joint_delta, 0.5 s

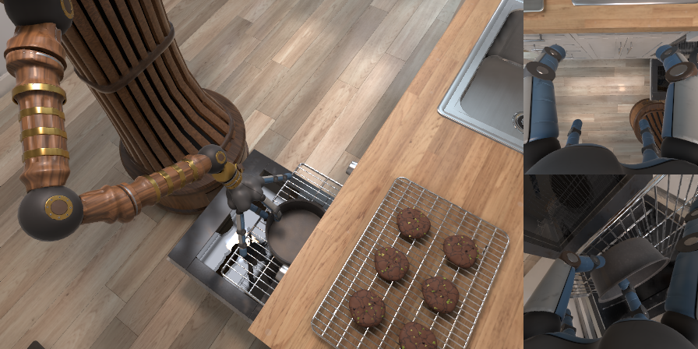R joints 49 78 -133 118 10 -60 101, 640 -190 604, 63 6 -78, 77 8 63, 36, tips 0 -28 178, 146 0 158, 0 28 179, -146 0 158. L joints -17 113 74 114 86 99 -145, 552 569 1146, 41 0 -91, 64 -72 29, 195, tips 0 110 179, 110 0 179, 0 -110 179, -110 0 179. Torso joints 191. Camera 881 -500 1679, -29 35 -89, 82 58 -4

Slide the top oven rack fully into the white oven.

R526522496608491413527501t500500500i500500500r500500500 L500500499500499500500500
